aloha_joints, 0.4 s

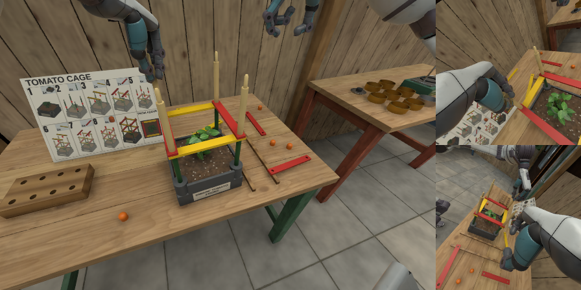R joints 118 77 -46 95 121 -100 -40, 602 -483 393, 0 0 -100, 34 94 0, 24, tips 24 28 133, 25 89 135, 9 55 92. L joints 135 24 -74 105 78 -77 41, 698 -137 335, 1 -2 -100, -74 67 -2, 2, tips 20 -46 153, 34 -65 154, 9 -73 154. Torso joints 279. Base. Head -32 43. Camera 248 -44 493, 62 -39 -68, -53 -85 0
[2.352, 0.421, -1.294, 1.830, 1.370, -1.346, 0.719, 0.02, 0.020, -0.046, 0.153, 0.034, -0.065, 0.154, 0.009, -0.073, 0.154, 2.064, 1.345, -0.802, 1.655, 2.106, -1.751, -0.706, 0.20, 0.024, 0.028, 0.133, 0.025, 0.089, 0.135, 0.009, 0.055, 0.092, 0.279, 0.000, 0.000, 0.000, -0.563, 0.754]

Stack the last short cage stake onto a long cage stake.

[2.343, 0.423, -1.298, 1.836, 1.359, -1.341, 0.722, 0.05, 0.020, -0.044, 0.153, 0.034, -0.067, 0.154, 0.009, -0.075, 0.154, 2.064, 1.344, -0.802, 1.655, 2.105, -1.751, -0.706, 0.20, 0.024, 0.027, 0.133, 0.025, 0.089, 0.135, 0.009, 0.055, 0.092, 0.279, 0.000, 0.000, 0.000, -0.561, 0.753]
